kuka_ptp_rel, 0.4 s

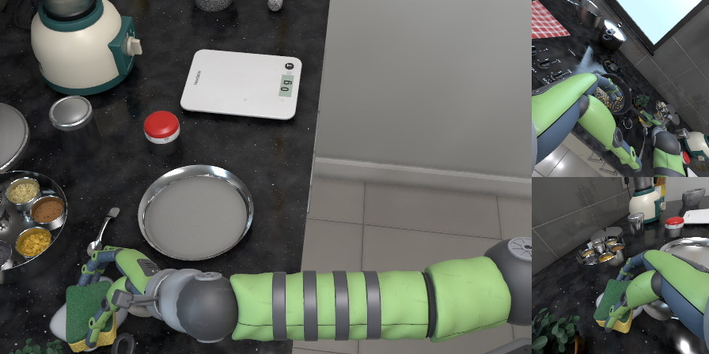R joints -42 93 -84 37 27 44 111, 942 28 35, 65 24 -72, 34 -94 0, 78, tips 15 -7 143, 23 85 144, 6 87 144. L joints 11 5 1 113 62 15 -6, 665 275 235, 45 -79 -42, -76 -58 28, 118, tips 15 27 141, 23 -110 144, 6 -110 144. Torso joints 366. Camera 643 371 851, 8 -60 -80, -99 -13 0

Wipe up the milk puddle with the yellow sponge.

R: PTP_REL {A1 -4.67, A2 -4.56, A3 6.47, A4 15.59, A5 1.64, A6 -13.04, A7 -11.73}
R: GRIP(63.5)
R: SET_index({index_x 0.2, index_y 1.4, index_z 0.3})
L: PTP_REL {A1 -0.03, A2 0.04, A3 0.00, A4 -0.04, A5 -0.08, A6 -0.03, A7 0.10}
